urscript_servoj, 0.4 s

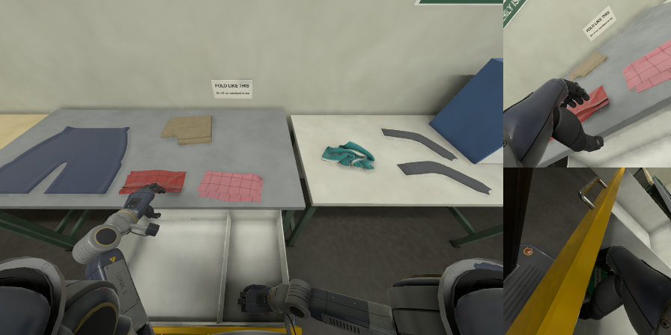R joints -82 -35 8 99 26 -29 -32, 116 -18 700, 0 0 -100, 0 100 0, 71, tips 15 4 124, 21 90 126, 4 90 125, -13 90 122, -27 90 109. L joints 0 -14 39 120 -135 60 141, 407 340 935, 38 -1 -92, -92 -1 -38, 69, tips 15 -5 124, 21 -89 125, 4 -89 125, -13 -90 121, -27 -92 108. Torso joints 636. Base. Head 0 50. Camera 108 0 1493, 64 0 -76, 0 -100 0
servoj([-1.4346, -0.6182, 0.1434, 1.7206, 0.4547, -0.5106, -0.5573]) # right
rq_move(66) # right
set_thumb([0.015, 0.004, 0.124]) # right
set_index([0.021, 0.090, 0.126]) # right
set_middle([0.004, 0.090, 0.125]) # right
set_ring([-0.013, 0.090, 0.122]) # right
set_little([-0.027, 0.090, 0.109]) # right
servoj([-0.0031, -0.2435, 0.6869, 2.0863, -2.3604, 1.0387, 2.4678]) # left
rq_move(70) # left
set_thumb([0.015, -0.005, 0.124]) # left
set_index([0.021, -0.089, 0.125]) # left
set_middle([0.004, -0.089, 0.125]) # left
set_ring([-0.013, -0.090, 0.121]) # left
set_little([-0.027, -0.092, 0.108]) # left
set_torso([0.636])
set_base([0.000, 0.000, 0.0000])
set_head([0.0026, 0.8700])

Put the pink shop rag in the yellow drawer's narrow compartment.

servoj([-1.4305, -0.6234, 0.1438, 1.7378, 0.4506, -0.5227, -0.5538]) # right
rq_move(63) # right
set_thumb([0.015, 0.003, 0.124]) # right
set_ring([-0.012, 0.090, 0.122]) # right
set_little([-0.028, 0.093, 0.109]) # right
set_ring([-0.013, -0.089, 0.121]) # left
set_little([-0.027, -0.092, 0.109]) # left
set_base([0.000, 0.000, -0.0002])
